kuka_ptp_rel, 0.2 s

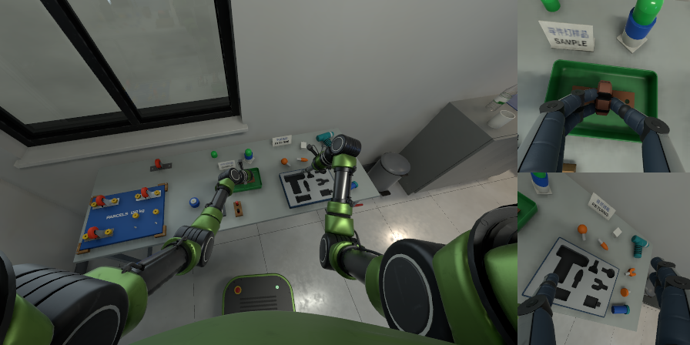R joints 14 13 101 26 -109 33, 620 -296 270, 62 -7 -78, 53 -70 48, 126, tips 0 -75 146, 12 74 147, -12 74 147. L joints -15 20 54 42 -39 77, 670 44 71, 50 9 -86, 15 -99 -1, 14, tips 0 15 145, 12 -16 147, -12 -17 146. Torso joints 796. Base. Camera 105 -6 988, 54 -3 -84, -6 -100 0

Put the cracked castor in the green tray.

L: PTP_REL {A1 -0.03, A2 0.03, A3 -0.18, A4 0.14, A5 0.13, A6 -0.16}
L: GRIP(0.0)
